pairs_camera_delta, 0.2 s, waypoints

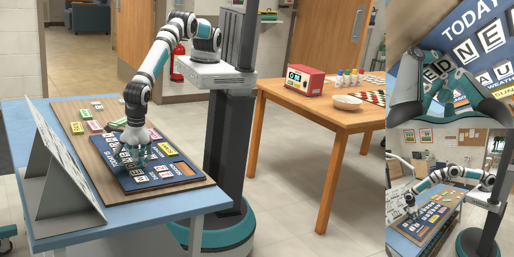R -198 123 1381, -8 93 37, 89 -11 45, 35, tips 0 -39 146, -20 7 93, 11 15 146, -12 15 146, 13 4 122. Base. Camera 684, 7 -93 -37

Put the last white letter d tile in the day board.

position x=-1 y=+0 z=+0 rotation rx=-0.1 ry=+0.0 rz=+0.1 grip=-15 thumb thumb_x=+0 thumb_y=+8 thumb_z=-3 index index_x=+0 index_y=+0 index_z=+0 middle middle_x=-2 middle_y=-7 middle_z=-3 ring ring_x=+1 ring_y=-7 ring_z=-3 little little_x=+1 little_y=+1 little_z=-1 | base forward=+0 left=+0 turn_left=+0.0
